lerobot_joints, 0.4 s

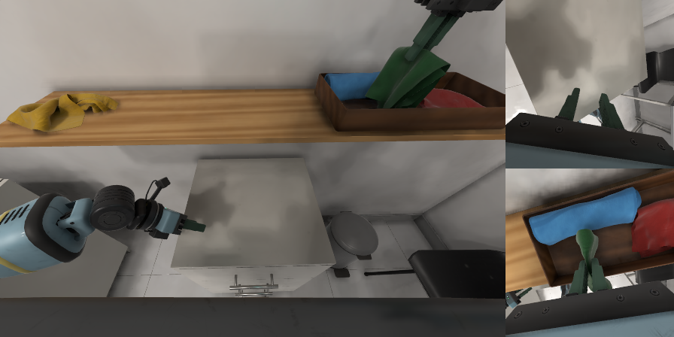R joints 143 38 -90 59 -82 108 23, 602 -343 1215, 14 1 -99, 1 -100 -1, 9. L joints 67 64 -64 129 75 -52 33, 387 165 840, 14 -58 -80, -43 -77 48, 37. Torso joints 419. Base. Head 0 49. Camera 185 0 1324, 66 0 -75, 0 -100 0
{"right_j1.pos": 142.8, "right_j2.pos": 37.6, "right_j3.pos": -89.5, "right_j4.pos": 59.4, "right_j5.pos": -82.4, "right_j6.pos": 108.1, "right_j7.pos": 22.6, "right_grip.pos": 8, "left_j1.pos": 67.1, "left_j2.pos": 64.1, "left_j3.pos": -64.4, "left_j4.pos": 128.7, "left_j5.pos": 74.8, "left_j6.pos": -52.3, "left_j7.pos": 33.1, "left_grip.pos": 34, "t1.pos": 419.1, "forward.pos": 0.0, "left.pos": 0.0, "turn_left.pos": 0.0, "pan.pos": 0.1, "tilt.pos": 48.8}

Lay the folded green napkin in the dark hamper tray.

{"right_j1.pos": 141.4, "right_j2.pos": 39.6, "right_j3.pos": -89.7, "right_j4.pos": 60.7, "right_j5.pos": -83.1, "right_j6.pos": 106.6, "right_j7.pos": 21.6, "right_grip.pos": 6, "left_j1.pos": 67.1, "left_j2.pos": 64.1, "left_j3.pos": -64.4, "left_j4.pos": 128.7, "left_j5.pos": 74.8, "left_j6.pos": -52.3, "left_j7.pos": 33.1, "left_grip.pos": 34, "t1.pos": 419.1, "forward.pos": -0.2, "left.pos": 0.0, "turn_left.pos": 0.0, "pan.pos": 0.1, "tilt.pos": 48.7}
